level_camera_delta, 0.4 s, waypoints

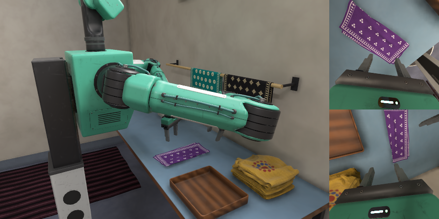R 229 454 981, -16 94 32, -42 -35 84, 60. L 26 506 1078, 4 100 8, -59 9 -80, 66. Base. Camera 637, -1 31 95, 100 3 0

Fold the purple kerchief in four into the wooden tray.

R500500500 L508495565488533499500 B500500500
